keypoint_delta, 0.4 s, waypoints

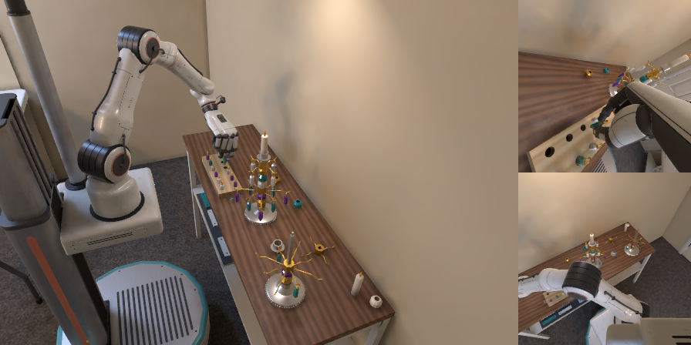R -126 846 1228, -12 97 -20, 77 -4 -63, 0, tips 28 53 176, 29 84 178, 8 57 91, -14 54 84, -30 54 77. Base. Camera 945, 2 60 80, 100 -3 0

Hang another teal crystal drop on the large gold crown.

R495423350505503527503504525t500504499i501497499m499500500r500500499l501500501 B500500500
